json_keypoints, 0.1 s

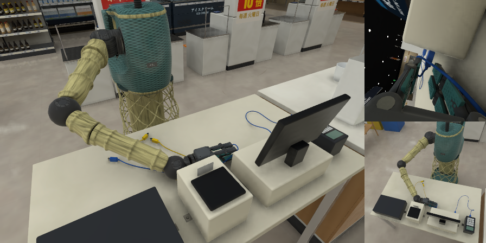R 852 101 846, 5 100 -2, 0 -2 -100, 28. Base. Camera 1351 -311 1444, -75 32 -58, 41 91 -3
{"arm": {"points": [846.1, -19.0, 847.9, 851.7, 101.3, 869.5, 851.8, 100.4, 821.8]}, "base": [0.0, 0.0, 0.000]}

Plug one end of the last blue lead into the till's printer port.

{"arm": {"points": [844.9, -20.6, 848.6, 851.2, 99.8, 869.8, 851.2, 98.7, 821.9]}, "base": [0.1, 0.0, 0.000]}
